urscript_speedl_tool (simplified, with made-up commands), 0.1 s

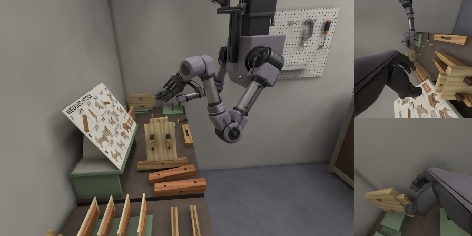R -202 495 1610, -91 42 -4, -5 0 100, 47, tips 15 16 124, 23 78 126, 5 77 126, -14 77 122, -35 78 109. L -53 267 854, -70 71 12, -20 -3 -98, 50, tips 15 -14 124, 23 -79 125, 5 -79 125, -14 -79 121, -35 -80 109. Base. Camera 1416, -2 40 91, 100 5 0

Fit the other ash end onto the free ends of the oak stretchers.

right: speedl(in_tool([-0.008, 0.003, 0.124, 0.00, 0.00, 0.00]), a=5)
right: rq_move(132)
right: set_thumb([0.000, 0.000, 0.000])
right: set_index([0.000, 0.000, 0.000])
right: set_middle([0.000, 0.000, 0.000])
right: set_ring([0.000, 0.000, 0.000])
right: set_little([0.000, 0.000, 0.000])
left: speedl(in_tool([0.000, 0.000, 0.000, 0.00, 0.00, 0.00]), a=5)
left: rq_move(123)
left: set_thumb([0.000, 0.000, 0.000])
left: set_index([0.000, 0.000, 0.000])
left: set_middle([0.000, 0.000, 0.000])
left: set_ring([0.000, 0.000, 0.000])
left: set_little([0.000, 0.000, 0.000])
set_base([0.000, 0.000, 0.00])
